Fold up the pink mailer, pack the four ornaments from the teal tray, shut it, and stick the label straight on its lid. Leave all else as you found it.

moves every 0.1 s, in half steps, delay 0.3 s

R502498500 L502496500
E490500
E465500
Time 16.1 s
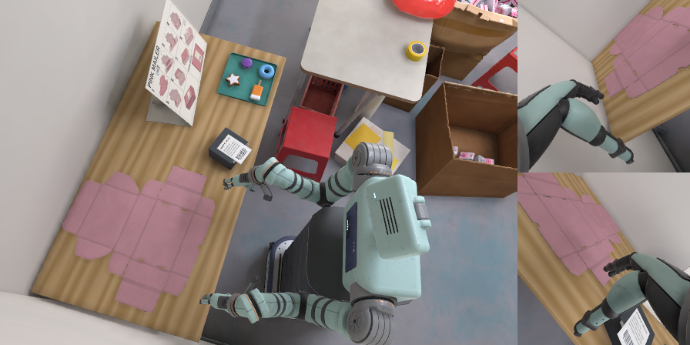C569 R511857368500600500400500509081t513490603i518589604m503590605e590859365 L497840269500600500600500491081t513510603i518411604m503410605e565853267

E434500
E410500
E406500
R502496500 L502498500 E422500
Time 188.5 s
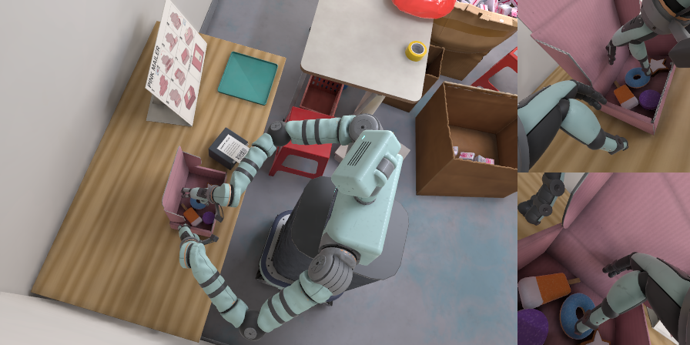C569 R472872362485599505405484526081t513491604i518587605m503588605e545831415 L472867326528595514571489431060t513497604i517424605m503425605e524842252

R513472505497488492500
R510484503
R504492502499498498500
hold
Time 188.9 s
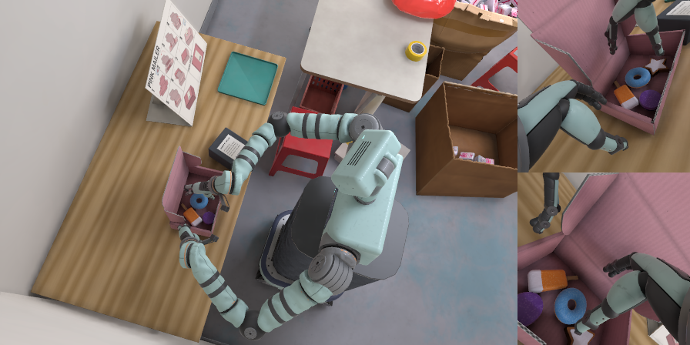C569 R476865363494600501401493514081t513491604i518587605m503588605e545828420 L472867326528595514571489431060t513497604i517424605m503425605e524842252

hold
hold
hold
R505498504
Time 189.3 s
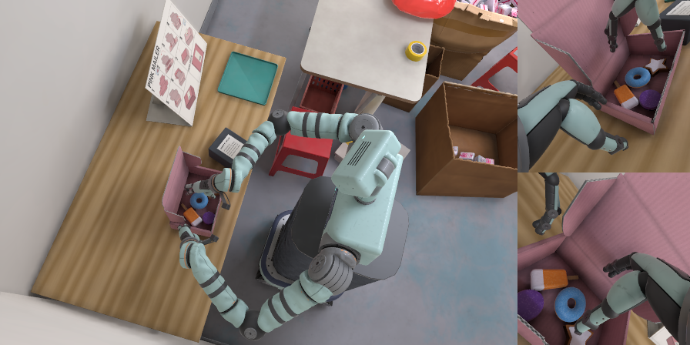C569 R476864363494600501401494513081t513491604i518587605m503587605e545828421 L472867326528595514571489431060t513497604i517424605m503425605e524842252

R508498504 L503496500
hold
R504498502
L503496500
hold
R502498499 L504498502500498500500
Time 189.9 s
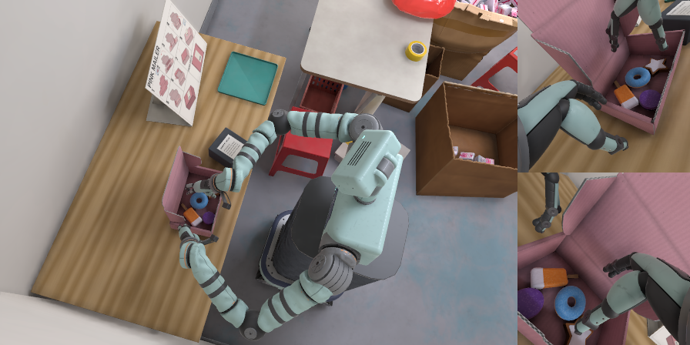C569 R476864364494600501401494513081t513491604i518587605m503587605e546828422 L472867326528595514571489431060t513497604i517424605m503425605e524842252

R498508487501498504500 L513504505500492500500
R494520470501496509500 L520510508500488500500
R490532458502492513500e495510469 L517512507500490500500
R488540452502490516500e496512463 L513512505500492500500
R488544452500492517500e499516461 L508514504
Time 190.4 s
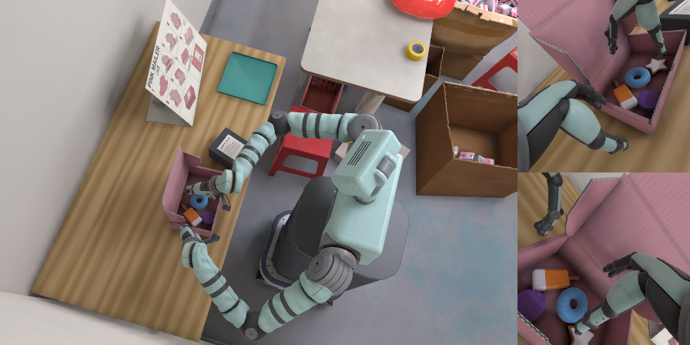C569 R475867360491600501401491512081t513491604i518587605m503587605e545829419 L474868327528595515575489435060t513497604i517424605m503425605e526844251

R491544460500494514500 L504514502
R498540477 L503516500
R505532489 L503514500
R503522498 L503514500
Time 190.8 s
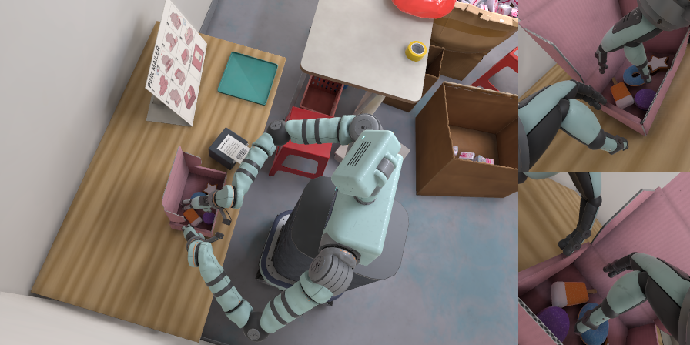C569 R472877350480598502402480506081t513491604i518587605m503587605e545832411 L476872328527595516577489437060t513497604i517424605m503425605e528846251

R501514502 L503514500
R498506501
R498502501
R496500505
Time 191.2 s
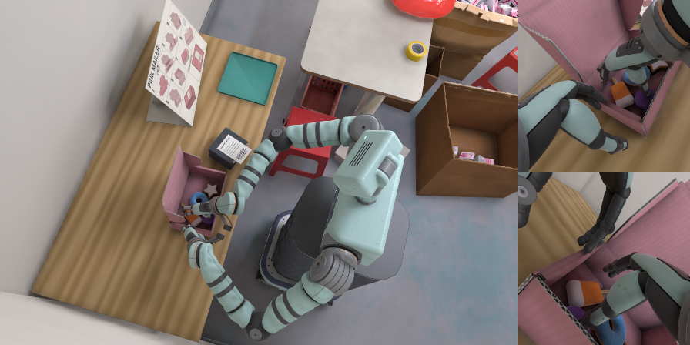C569 R472882349479598502402479505081t513491604i518587605m503587605e546835408 L476872328525595518577491437060t513497604i519424605m503425605e528847251

R495500511
R492500513 Li498500500
R490500514t500502500
R492500516t500502501
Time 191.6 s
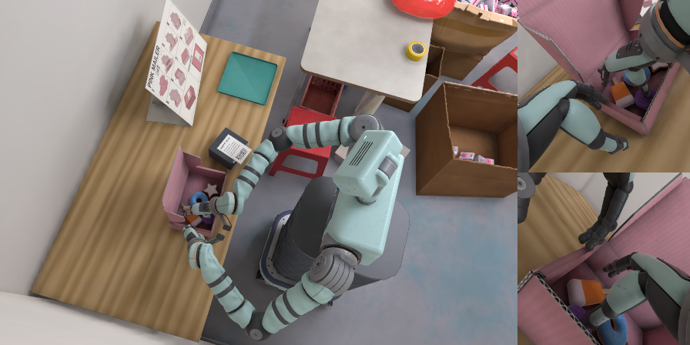C569 R471883349480598502402480505081t513490603i518587605m503587605e546835408 L476872328525595518577491437060t513497604i519424605m503425605e529847251

R494500512 Li498500501
R496500508 Li497500501
R498498504t499503501
R500490503
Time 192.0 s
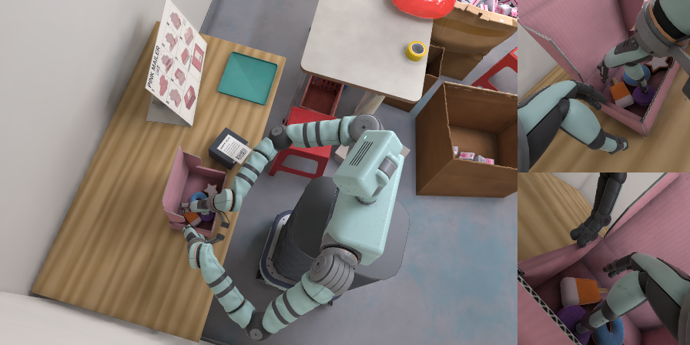C569 R470883352480598502402480505081t514490603i518587605m503587605e546834409 L476872328525595518577491437060t513497604i518424605m503425605e529847251

R502478503
R503462508t499500500
R507448517499500498500t500499500e493476527
R518440536500500490500
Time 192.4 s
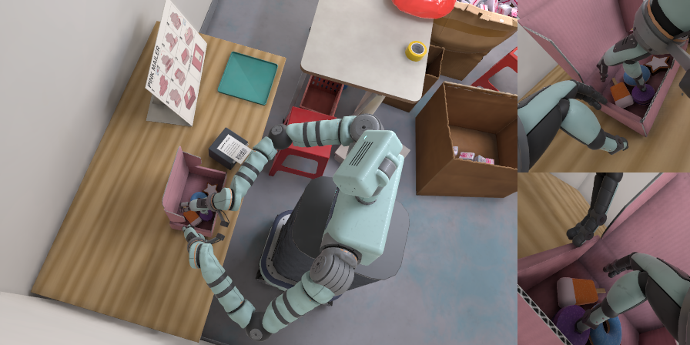C569 R470881352480598502402479505081t513492604i518587605m503587605e546834410 L476872328525595518577491437060t513497604i518425606m503425605e529847251

R529438548498500484500
R527448545498500484500
R520462535499500488500
R510478517500500493500
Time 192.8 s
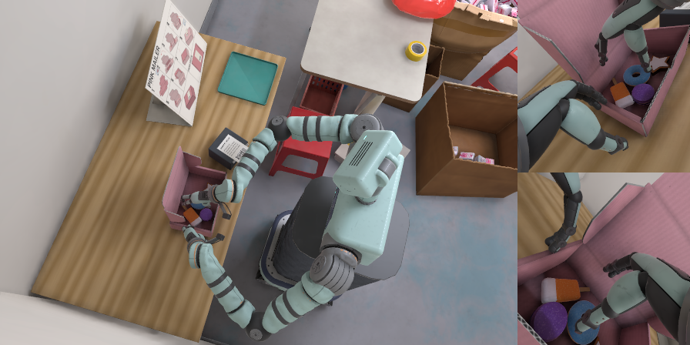C569 R474869359485599501401485505081t513492604i518587605m503587605e545829420 L476872328525595518577491437060t513497604i518425606m503425605e529847251

Li498499500
hold
hold
hold
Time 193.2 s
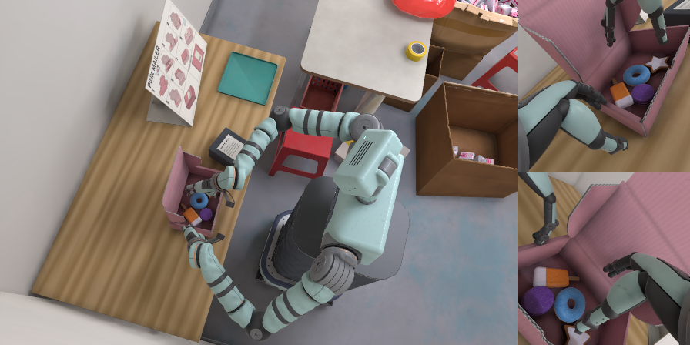C569 R477864363491600501401491505081t513492604i518587605m503587605e546826424 L476872328525595518577491437060t513497604i518425606m503425605e529847251

hold
R498500501
R497500502
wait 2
R500494500t500501500i500499500m500498500 Li498498500
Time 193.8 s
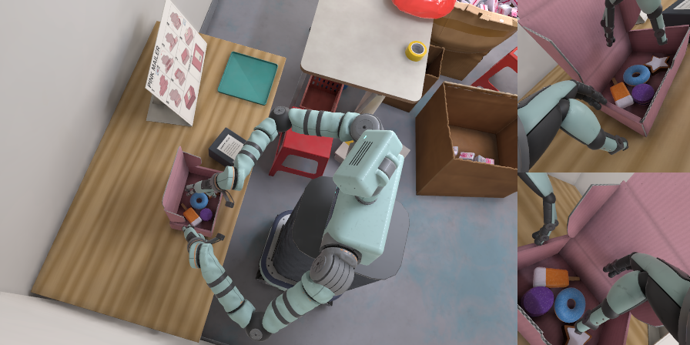C569 R476864363491600501401491505081t513492604i518587605m503587605e546826424 L476872328525595518577491437060t513497604i518425605m503425605e529847251

R496476501501500502500t500508501i500494501m500493501
R490454503501502504500t500513500i500489500m500487500
R486430505499504506500t500513500i500488500m500487500
R482408506500504507500t500510500i500490500m500488500
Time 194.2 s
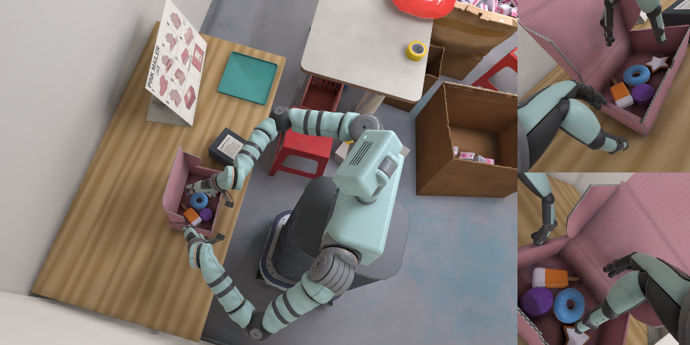C569 R476862363491600501401490505079t513494604i518585605m503585605e545825424 L476872328525595518577491437060t513497604i518425605m503425605e529847251

R477400506501504509500t500511500i500489500m500488500e482444496
R477398506500506507500t500507500i500488500m500488500e484438494
R486392505501504504500t500506500i500490500m500495500
R494390502t500504500i500495500m500496500
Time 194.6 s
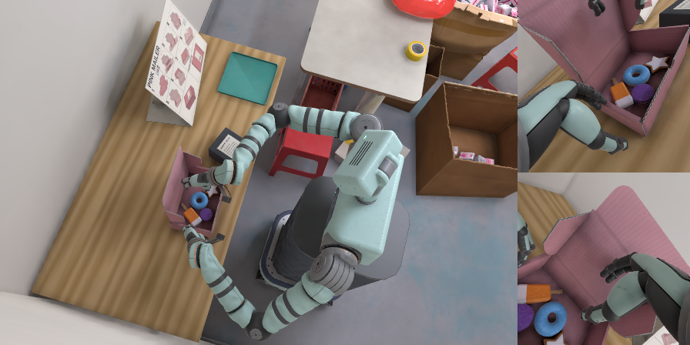C569 R472844364485599502401485508050t513508605i518572606m503570605e542816423 L476872328525595518577491437060t513497604i518425605m503425605e529847251

R485392503501500502500i500498500
R466402504t500504500i500499500
R437444508i500497500m500499500
R418496509500500503500t500509499i500493499m500497500
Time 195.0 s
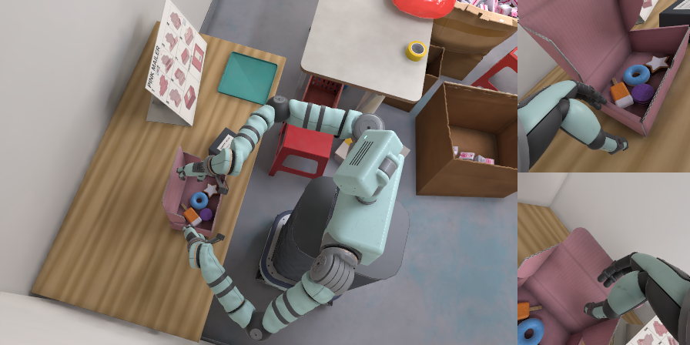C569 R468820365483599502402483510036t513514605i518562606m503563605e539803421 L476872328525595518577491437060t513497604i518424605m503425605e529847251

R445548505500500507500t500501500i500500499m500499500
R483580504501500509500i500502500
R498582504500500514500m500501500
R496572505501500519500
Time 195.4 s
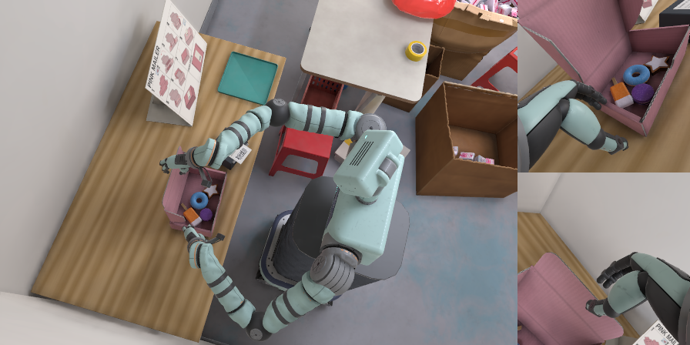C569 R455817366482598503402481510027t513520604i518558605m503560605e537799413 L476872328525595518577491437060t513497604i518425605m503425605e529847251

R488556504502500523500
R482542503503500525500
R487526502503500528500
R493514500502500530500e508522514
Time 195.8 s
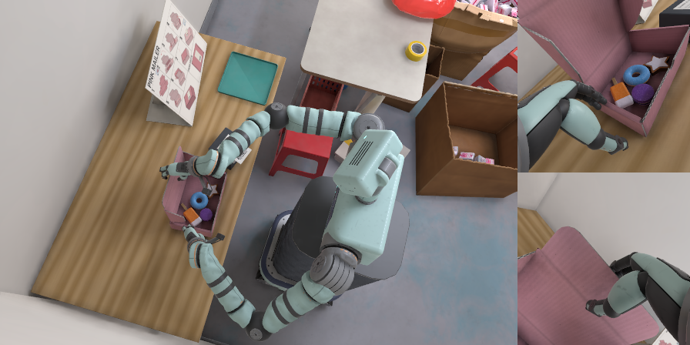C569 R453833367469595504406468510032t513517605i518561605m503561605e539811417 L476872328525595518577491437060t513497604i518425605m503425605e529847251

R500504500504500534500
R504498499504500537500
R506500498504500537500
R506502498504500537500
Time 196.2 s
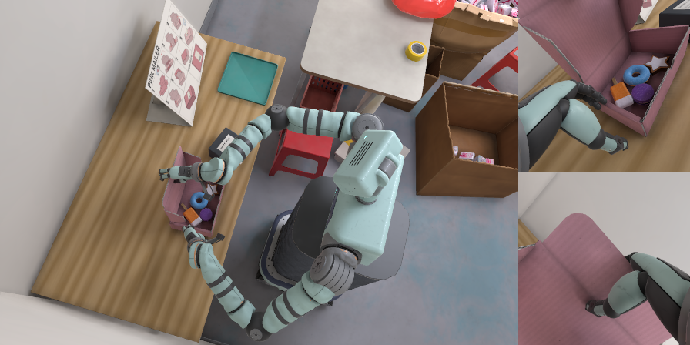C569 R451836367448585506415447509033t513516605i518562605m503561605e541816420 L476872328525595518577491437060t513497604i518424605m503425605e529847251

R506502498504500537500t501503500
R506504498504500537500t501504500e511528502
R506506498504500537500t502505500
R504506499504500537500t502506499
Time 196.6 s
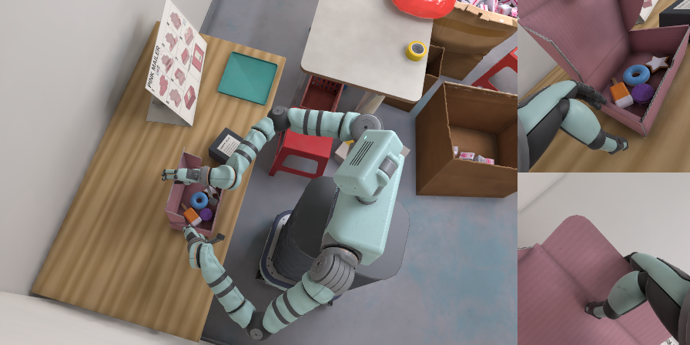C569 R452835366425566508435425507036t511514605i518562605m503561605e544824422 L476872328525595518577491437061t513497604i518424605m503425605e529847251

R502506499504502529500t503506499
R500506500502502520500i500499500
R500504500501500512500
R497502500500500507500t504505500
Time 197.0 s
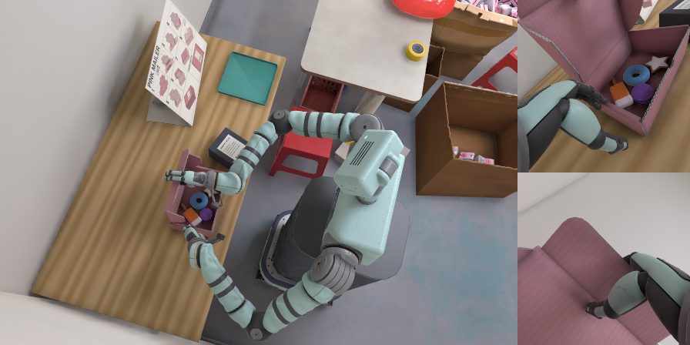C569 R453835366413549510451413505034t511515604i518562605m503561605e546829421 L476872328525595518577491437060t513497604i518424605m503425605e529847251

Li499499499
Ri500498500
Rt504504500i500499500m500501500
R498502501t504497500i500505500m500507500
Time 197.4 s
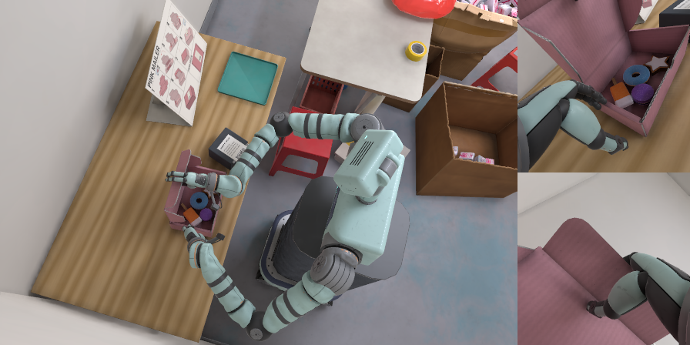C569 R454836366411544510456410505032t512517604i518562605m503561605e547831420 L476872328525595518577491437060t513497604i518424605m503425605e529847251

R503508500t504489500i499513499m500512500 Li499499501
R507516500t504480500i499521499m500516500
R510522500t500477500i499525498m500518500
R510524500t498482499i500522496m500518500e503510500 Li498499501
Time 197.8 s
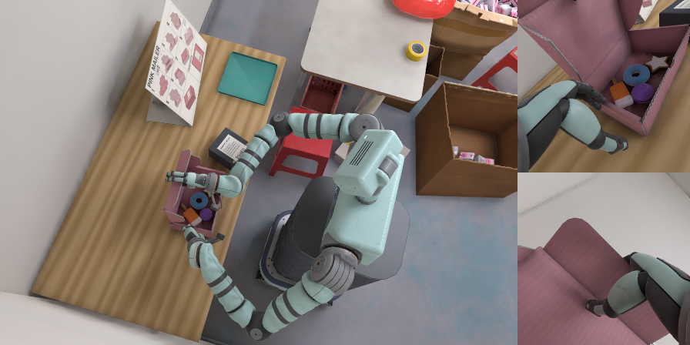C569 R454836365411544510457410505045t515512605i517570605m503569605e547831421 L476872328525595518577491437061t513497604i518424604m503425605e529847251

R507526500t497488498i500514495 Li498500501
R506524501i500508495
R504520502i501505497
R501518502i501503498
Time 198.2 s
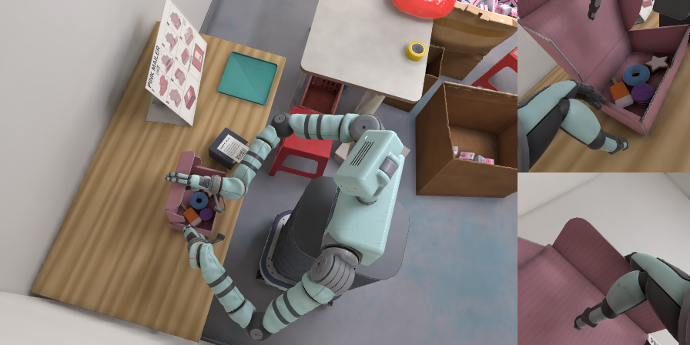C569 R457841365410544509457410505081t514492604i517594602m503588606e548834421 L476872328525595518577491437061t513497604i518424605m503425605e528847251

R501516502i501501499
R501514502i501499500
R498514501i501499500
R497512502i500499500
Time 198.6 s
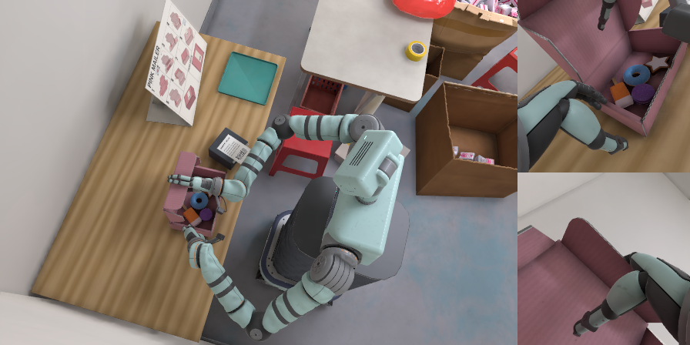C569 R458844365410543509457410505081t513489603i518595601m503590605e549836421 L476872328525595518577491437060t513497604i518424606m503425605e528847251

R498510504i500499500
R500510503
R498510501i500501500
R497508502 Li498499500
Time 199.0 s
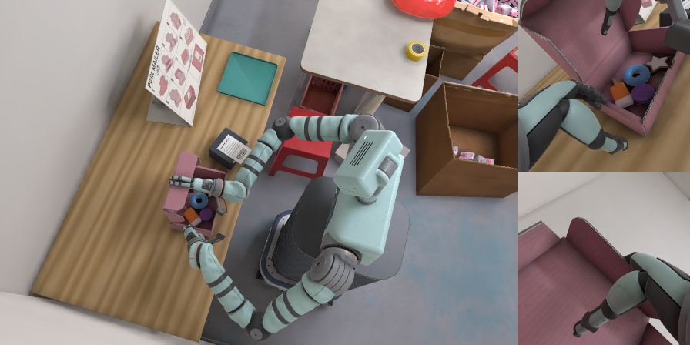C569 R458846365410543509457410505081t513489603i518591604m503590605e550837420 L476872328525595518577491437060t513497604i518424606m503425605e528847251

hold
Ri500499500
hold
Ri500498501
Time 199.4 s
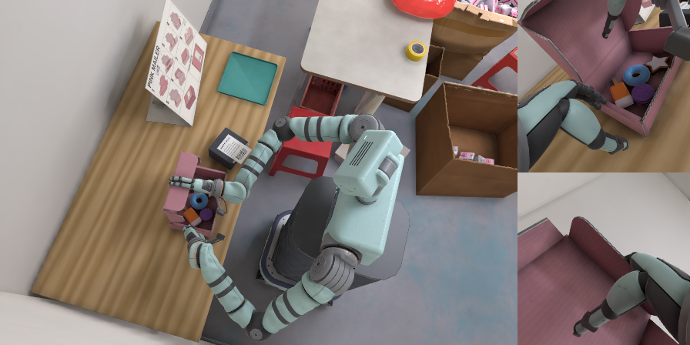C569 R458848364410543510457410505081t513489603i518591603m503590605e550838420 L476872328525595518577491437060t513497604i518424605m503425605e528847251

hold
Ri500498501
hold
R510504503499500496500i500497501
R530510504499500488500e510506517
R546512502499502481500i500496501e515510524 L500506500
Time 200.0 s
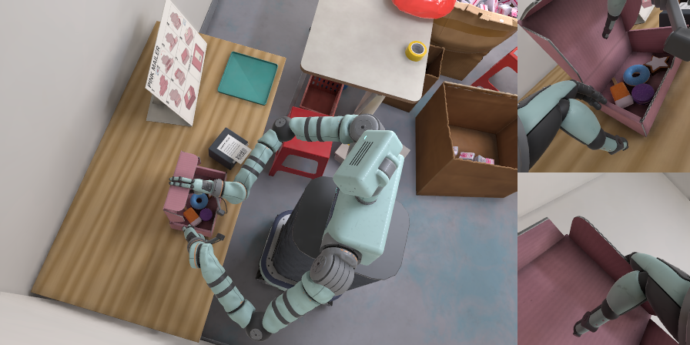C569 R458848364410543510457410505081t513489603i518591604m503590605e550838420 L476872328525595518577491437060t513497604i518424605m503425605e528847251

R554514501498502477500m500498500e519516523 L498492501
R559512497496502471500i499492502m500496500e521520519 L487486499499504498500
R563506495496502466500i498489504m500494501e520520511 L470486496506508505500
R566510492497502465500i498488504m500494501e520524503 L453492492511514512500i501501500
